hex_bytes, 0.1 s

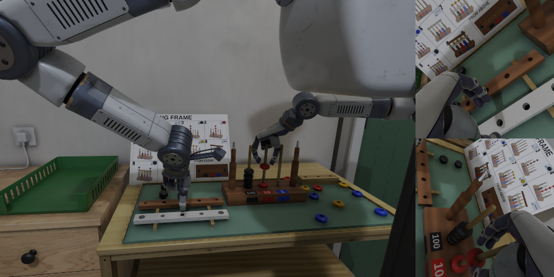R 205 262 736, 0 100 0, -84 0 54, 31, tips 15 23 124, 24 68 125, 6 72 125, -10 43 56, -22 42 51. L -66 334 579, 0 100 0, 12 0 -99, 46, tips 15 -16 124, 24 -77 125, 7 -77 125, -10 -40 66, -22 -39 60. Base. Camera 411, 0 25 97, 100 -2 0

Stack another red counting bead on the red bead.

8008008008008008008568008008007FF7EC7FE8007E17FF8007F383380080D7F3800800800800800800851800800800800800800800800800800800800800800800800800800
